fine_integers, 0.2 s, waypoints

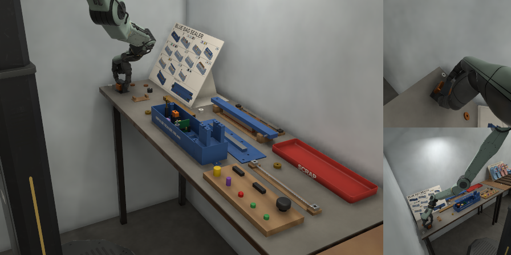R 437 468 48, -3 12 -99, -18 98 12, 32, tips 19 21 149, 19 91 150, 8 54 76, -14 51 68. Base. Camera -305 -1154 671, 51 74 -43, 83 -56 2
43684,46776,4761,2922,-31063,-1857,3244,1924,2097,14860,1911,9087,14994,832,5414,7601,-1361,5093,6769,0,0,0

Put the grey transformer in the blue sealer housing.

43811,46624,7228,2778,-31082,-1881,1695,2092,4558,14360,2185,6831,14570,834,5426,7603,-1359,5097,6757,1,0,0
